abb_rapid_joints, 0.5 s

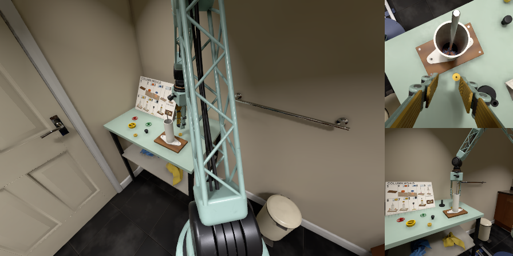R joints 48 34 113 7 35 -112, 505 -490 137, 4 7 -100, 85 -53 -1, 52. Torso joints 160. Camera 25 137 740, 41 -66 -63, -85 -53 0
MoveAbsJ [47.9,33.6,113.4,7.4,34.7,-112.1], vmax, fine, tool0;
g_MoveTo 51.6;
Set_torso [159.7];

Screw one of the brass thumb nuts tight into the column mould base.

MoveAbsJ [48.5,39.3,109.3,10.0,35.2,-131.3], vmax, fine, tool0;
g_MoveTo 48.2;
